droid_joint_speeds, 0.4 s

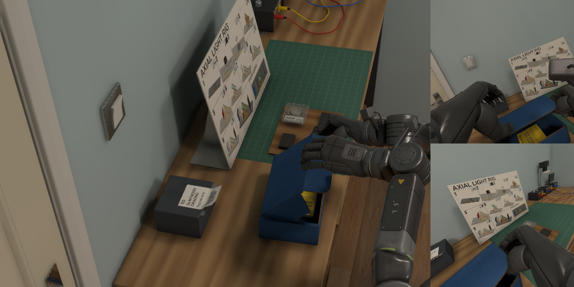R joints 45 17 -42 125 -16 -103 109, 545 -106 111, 71 36 -61, 52 -85 10, 0, tips 15 38 124, 20 55 125, 4 50 125, -13 53 121, -27 50 109. L joints 90 38 -71 131 28 -82 90, 501 32 198, 47 -35 -81, -86 1 -50, 50, tips 15 -14 125, 21 -80 125, 4 -79 125, -12 -80 121, -27 -82 109. Torso joints 202. Base. Camera 362 1162 1257, 24 -71 -66, -96 -28 -5

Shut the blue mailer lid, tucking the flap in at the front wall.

[0.00, 0.00, 0.00, 0.00, 0.00, 0.00, 0.00, 1.00, 0.000, 0.000, 0.000, 0.000, 0.000, 0.000, 0.000, 0.000, 0.000, 0.000, 0.000, 0.000, 0.000, 0.000, 0.000, 0.20, -0.12, -0.14, -0.30, 0.29, 0.43, -0.64, 0.47, 0.000, 0.000, 0.000, 0.000, 0.000, 0.000, 0.000, 0.000, 0.000, 0.000, 0.000, 0.000, 0.000, 0.000, 0.000, 0.000, 0.000, 0.000, 0.000]
